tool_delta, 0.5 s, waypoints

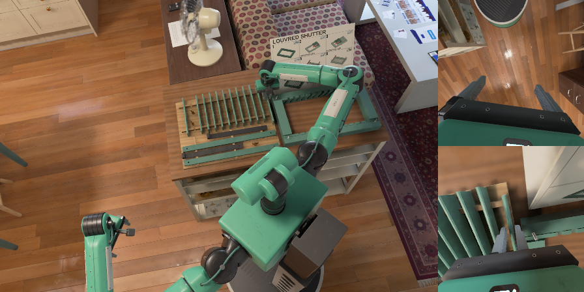R 108 1454 1036, 0 100 -2, 99 0 15, 19. L -487 1230 272, 0 100 0, -30 0 -95, 110. Base. Camera 1504, -9 88 46, 100 10 0

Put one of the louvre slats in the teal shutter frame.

R500500500500500499481 L500500500 B500500500
